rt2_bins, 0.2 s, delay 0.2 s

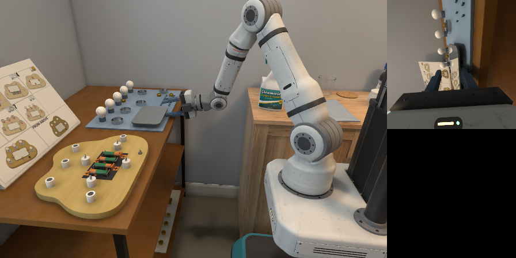R 575 -302 828, 98 2 -22, -22 -1 -98, 50. Base. Camera 326 702 1261, 12 -88 -46, -99 -13 0

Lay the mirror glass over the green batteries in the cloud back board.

0 128 128 128 128 128 128 140 128 128 128
